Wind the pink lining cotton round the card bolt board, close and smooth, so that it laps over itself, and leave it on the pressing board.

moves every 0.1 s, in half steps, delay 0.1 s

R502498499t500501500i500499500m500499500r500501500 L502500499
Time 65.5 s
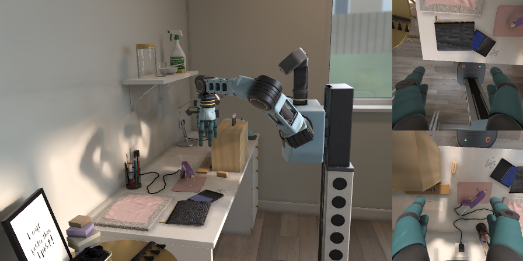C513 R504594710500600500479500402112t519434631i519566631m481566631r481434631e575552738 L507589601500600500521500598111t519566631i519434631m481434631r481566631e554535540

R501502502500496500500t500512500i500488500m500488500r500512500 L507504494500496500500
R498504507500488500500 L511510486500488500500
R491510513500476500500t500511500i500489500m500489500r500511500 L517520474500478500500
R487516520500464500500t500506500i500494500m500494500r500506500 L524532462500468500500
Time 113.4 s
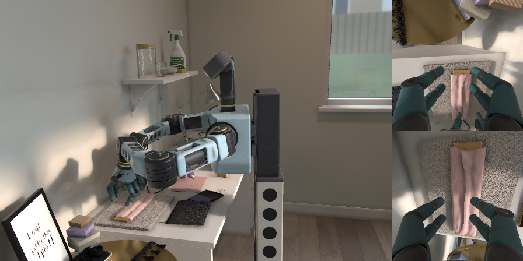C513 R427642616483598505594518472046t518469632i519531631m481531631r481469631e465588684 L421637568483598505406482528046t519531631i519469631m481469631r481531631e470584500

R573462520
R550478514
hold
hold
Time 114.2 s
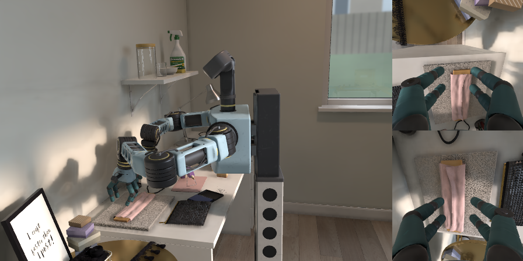C513 R436637619484599505595517472046t518469632i519531631m481531631r481469631e466587689 L421637568483598505406482528046t519531631i519469631m481469631r481531631e470584500

hold
hold
hold
hold
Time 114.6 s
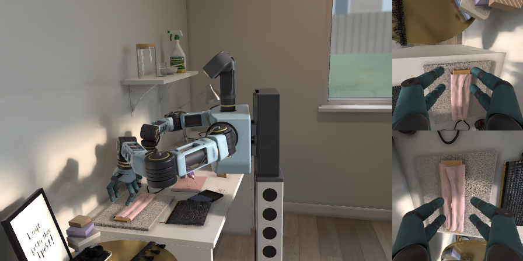C513 R436637619484599505595517472046t518469632i519531631m481531631r481469631e466587689 L421637568483598505406482528046t519531631i519469631m481469631r481531631e470584500

done
